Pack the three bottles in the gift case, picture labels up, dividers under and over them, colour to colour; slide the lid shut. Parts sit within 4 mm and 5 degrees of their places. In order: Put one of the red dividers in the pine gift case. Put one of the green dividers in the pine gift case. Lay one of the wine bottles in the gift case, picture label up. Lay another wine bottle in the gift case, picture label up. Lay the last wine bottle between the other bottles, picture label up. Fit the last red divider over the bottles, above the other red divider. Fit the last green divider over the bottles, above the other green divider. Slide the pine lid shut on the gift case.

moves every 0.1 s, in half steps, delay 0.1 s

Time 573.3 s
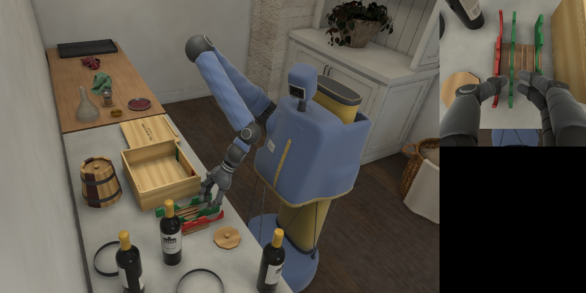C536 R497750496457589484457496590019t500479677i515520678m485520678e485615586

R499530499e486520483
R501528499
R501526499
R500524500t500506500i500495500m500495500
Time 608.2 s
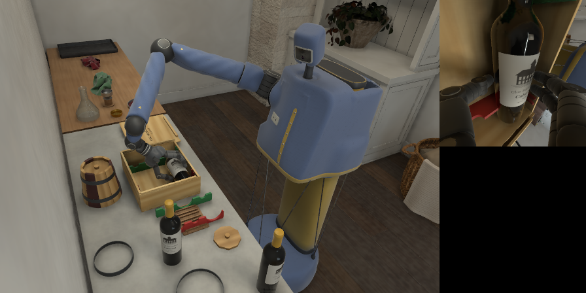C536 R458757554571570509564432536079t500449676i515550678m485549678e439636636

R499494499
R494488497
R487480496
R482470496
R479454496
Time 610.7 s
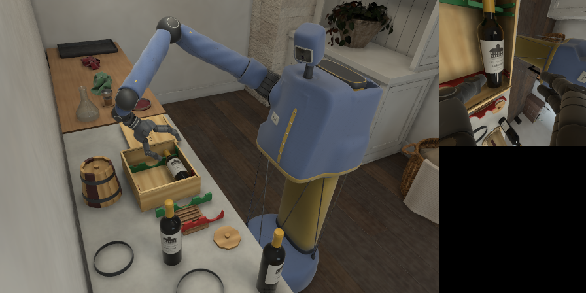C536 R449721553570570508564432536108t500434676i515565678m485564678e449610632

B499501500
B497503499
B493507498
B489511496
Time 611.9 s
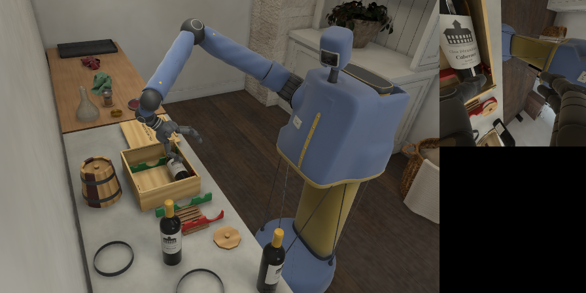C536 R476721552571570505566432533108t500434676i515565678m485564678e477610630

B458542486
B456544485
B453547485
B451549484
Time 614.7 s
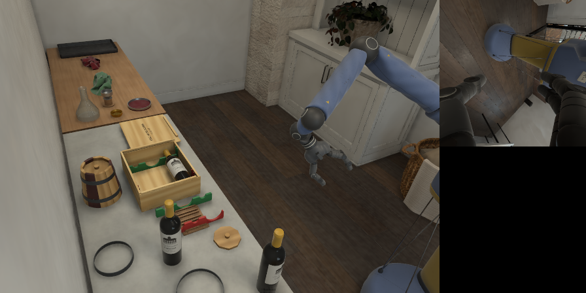C536 R636721516569571484572432512108t500434676i515565678m485564678e661610590

B492508497
B496504499
hold
hold
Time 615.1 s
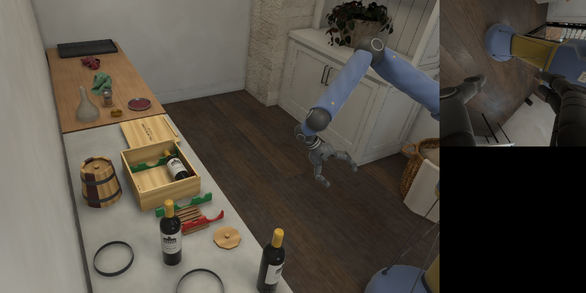C536 R640721514569571483572432511108t500434676i515565678m485564678e667610588

hold
hold
R504498493499506504500
R500498489499512510500
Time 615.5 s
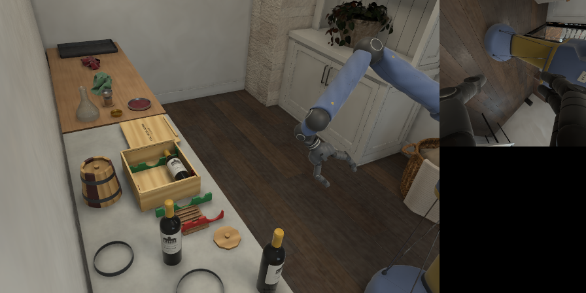C536 R640721514569571483573432511108t500434676i515565678m485564678e667610588

R496500482496522516500e519544593
R489500466493530524500e529558615
R482502450490538530500e532578623
R475502435488544534500e530582608
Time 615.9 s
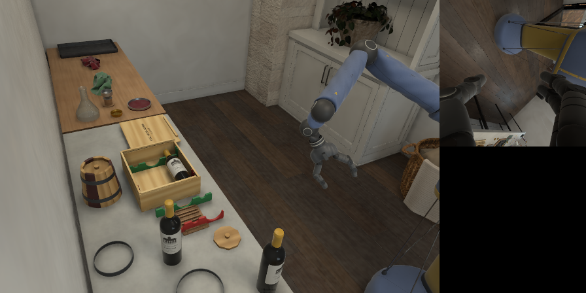C536 R637722509555578471582443500108t500434676i515565678m485564678e671618606

R468504419488548534500e526574589
R465504411487548532500e517562559
R462506405486546534500e507554538
R461510401487546535500e497544520
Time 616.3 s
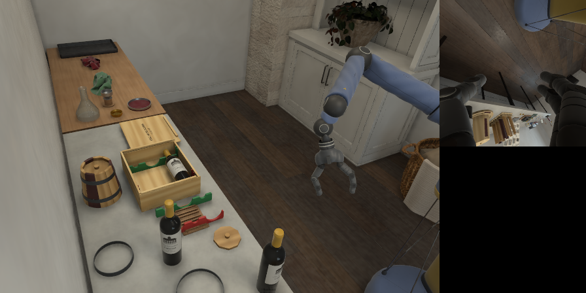C536 R629724492522585452589462475108t500434676i515565678m485564678e675631622

R458510401487546535500e486534497
R457512397487548535500e475528477
R454512394487548535500e462526456
R454514394487546535500e452524435
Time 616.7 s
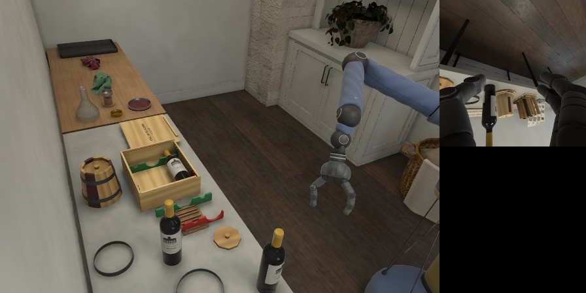C536 R618727471484582445583481448108t500434676i515565678m485564678e671637620

R454514394488544537500e444520412
R451516394488546537500e438518386
R451518394490546535500e434526365
R451518399490544535500e434564362
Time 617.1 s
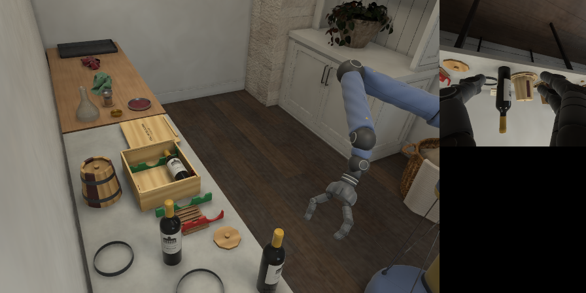C536 R606730449448569450565494424108t500434676i515565678m485564678e659640600

R450516404490542535500e436606361
R451518411491542534500e446638360
R450518418491542534500e460644354
R451518425491540534500e474618349
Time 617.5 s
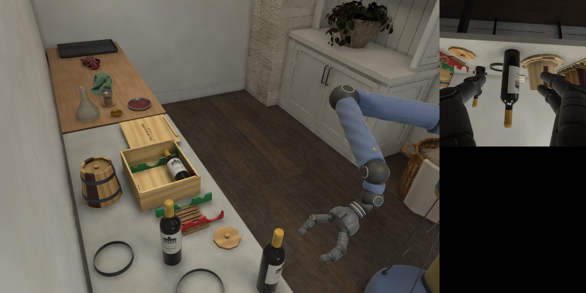C536 R594734430421552466540501409108t500434676i515565678m485564678e647658571

R451518430493540532500e487604342
R454512439491540531500e500606346
R461510452493534527500e508606374
R473512470496524521500e515594418
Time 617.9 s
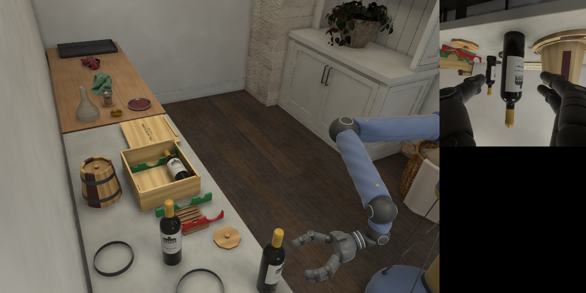C536 R582736418406532487514500401108t500434676i515565678m485564678e643681540

R485506484497516514500e510566453
Re506526477
R503500497501502504500
hold
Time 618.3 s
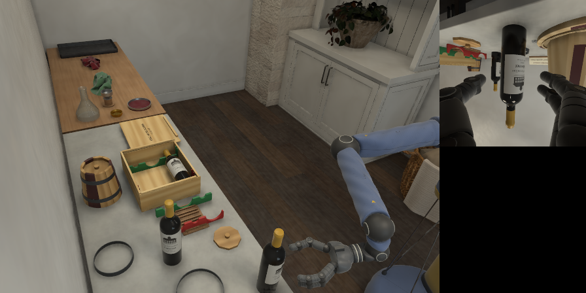C536 R579738415403525495504499400108t500434676i515565678m485564678e646697529

hold
R497500497t500509500i500496500m500496500e496474501
R487502496e493458501
R473506496t500507500i500496500m500495500e493438501
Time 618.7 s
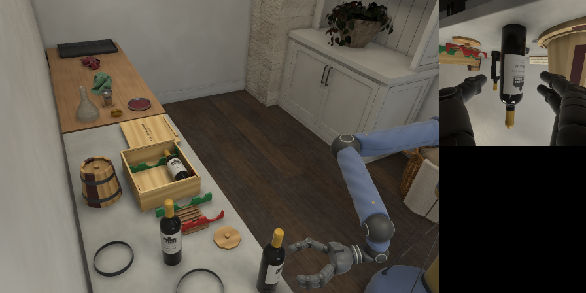C536 R578738415403524496504500400103t500438676i515563678m485563678e646696529

R466506494501500501500t500501500i500495500m500495500
R470504496
R480502497i500496500m500497500
R493500499t500497500i500499500m500499500
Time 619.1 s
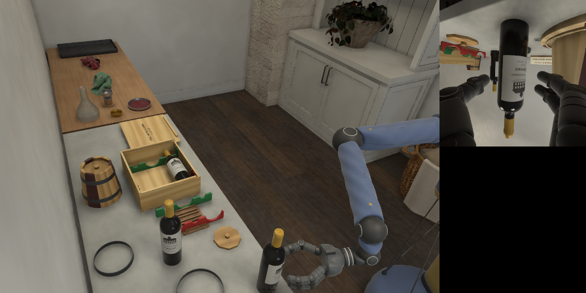C536 R571740414403523497504500400094t500441676i515558678m485557678e645685527

Rt500504500i500495500m500495500
Rt500502500i500499500m500499500
Rt500506500i500495500m500496500
R503498497t500499500i500501500m500501500
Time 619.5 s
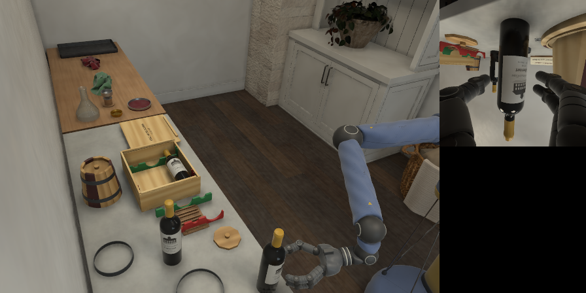C536 R570740415403524496504500400090t500443677i515555678m485555678e644683528

Rt500499500
R499498499t500501500i500499500m500499500
R492500497t500507500i500494500m500495500
R480502497t500503500i500498500m500498500
R470506496t500510500i500492500m500492500
